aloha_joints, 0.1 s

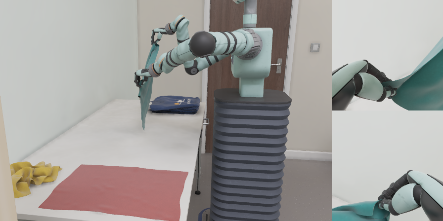R joints 56 7 -16 116 39 -153 95, 513 -137 1289, 46 -18 -87, 81 -33 49, 0, tips 12 32 104, 18 40 105, 3 39 105. L joints 67 76 -80 120 29 -42 119, 513 189 1105, 30 -42 -85, -95 -4 -31, 0, tips 13 -36 104, 18 -41 105, 3 -35 104. Torso joints 375. Base. Camera 159 1613 1359, 15 -96 -25, -99 -16 0
[1.171, 1.323, -1.393, 2.089, 0.513, -0.736, 2.080, 0.00, 0.013, -0.036, 0.104, 0.018, -0.041, 0.105, 0.003, -0.035, 0.104, 0.984, 0.120, -0.273, 2.031, 0.680, -2.676, 1.653, 0.00, 0.012, 0.032, 0.104, 0.018, 0.040, 0.105, 0.003, 0.039, 0.105, 0.375, 0.000, 0.000, 0.000]

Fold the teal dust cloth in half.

[1.312, 1.377, -1.464, 2.126, 0.669, -0.800, 1.933, 0.00, 0.019, -0.074, 0.077, 0.014, -0.013, 0.087, 0.006, -0.024, 0.096, 0.931, 0.146, -0.291, 2.044, 0.696, -2.675, 1.687, 0.00, 0.019, 0.071, 0.079, 0.013, 0.013, 0.086, 0.006, 0.024, 0.095, 0.375, 0.000, 0.000, 0.000]
